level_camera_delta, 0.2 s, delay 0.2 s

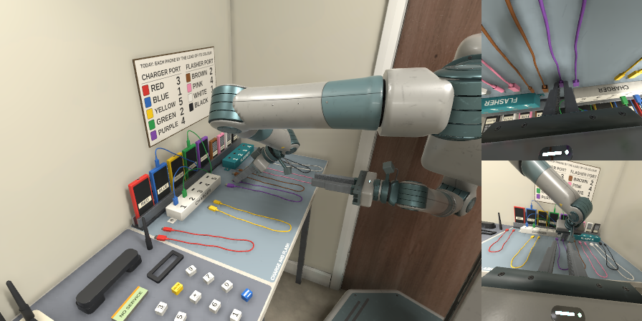R 238 456 735, -86 10 50, 50 -1 87, 26. L -18 551 905, -66 71 26, -37 -1 -93, 11. Base. Camera 569, -1 46 89, 100 1 0

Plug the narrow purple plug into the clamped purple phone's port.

R500500500 L500496499500500500489 B500500500
